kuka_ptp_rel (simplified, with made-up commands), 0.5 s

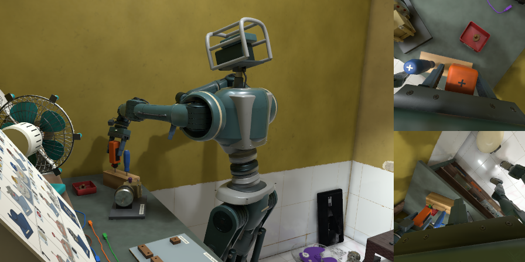R joints 113 33 -115 107 -78 56 -54, 465 -74 1073, 16 25 -95, -83 -50 -27, 0. L joints 89 7 -103 43 -97 94 -53, 609 168 1011, -3 35 -94, 100 3 -2, 70. Torso joints 482. Base. Camera -700 1182 1440, 61 -77 -19, -78 -62 3

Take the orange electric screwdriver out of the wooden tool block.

L: PTP_REL {A1 -0.34, A2 0.55, A3 -0.18, A4 0.55, A5 -0.16, A6 -0.49, A7 0.15}
L: GRIP(29.6)
